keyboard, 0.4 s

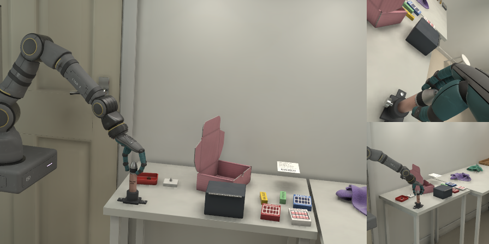R -124 560 1629, -1 100 -1, 91 1 -42, 29, tips 12 18 105, 18 60 105, 3 60 105. Camera 1428, 1 24 97, 100 -6 0

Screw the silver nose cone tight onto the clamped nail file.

> r1 q42
